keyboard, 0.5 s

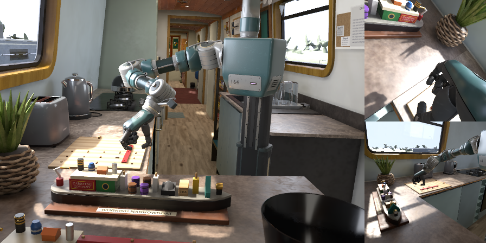R -145 344 1077, 0 100 -1, -84 -1 -54, 22, tips 17 20 107, 17 70 108, 7 44 74, -10 40 66, -21 39 60. Base. Camera 419, 1 21 98, 100 -4 0

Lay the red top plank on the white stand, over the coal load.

> a42 f24 w123 e25 x6 thumb 0 1 1 index 0 1 0 middle -1 0 1 ring 0 0 1 little 0 0 -1
